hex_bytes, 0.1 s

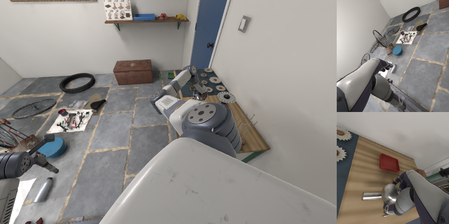R 235 563 643, -1 100 0, 91 1 -41, 39, tips 15 10 124, 15 84 125, 6 43 74, -9 40 65, -21 39 59. L -526 518 154, 0 100 0, 88 0 -48, 96, tips 15 12 123, 21 -106 124, 4 -106 125, -13 -107 122, -28 -104 102. Base. Head -61 49. Camera 662, 0 75 66, 100 0 0

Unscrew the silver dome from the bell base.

8007FD7FA80480392FA468027EE800800800800800800800800800800800800800800800800800800800000800800800800800800800800800800800800800800800800800800800800
